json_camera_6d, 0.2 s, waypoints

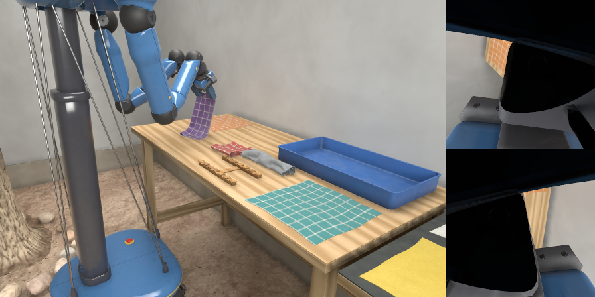R -51 -256 1596, 35 63 70, 56 -73 38, 3. L -125 -280 1656, 41 64 65, -54 74 -39, 4. Base. Camera 478, 1 -95 -32
{"right": {"position": [-0.051, -0.256, 1.596], "rotation": [-0.749, -0.262, 0.609, 0.564, -0.734, 0.378], "gripper": 0.003}, "left": {"position": [-0.125, -0.280, 1.656], "rotation": [0.736, 0.198, -0.648, -0.543, 0.744, -0.389], "gripper": 0.004}, "base": [0.000, 0.000, 0.000]}

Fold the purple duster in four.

{"right": {"position": [-0.030, -0.271, 1.585], "rotation": [-0.714, -0.269, 0.647, 0.588, -0.732, 0.345], "gripper": 0.006}, "left": {"position": [-0.102, -0.295, 1.648], "rotation": [0.699, 0.207, -0.685, -0.565, 0.747, -0.351], "gripper": 0.006}, "base": [0.000, 0.000, 0.000]}
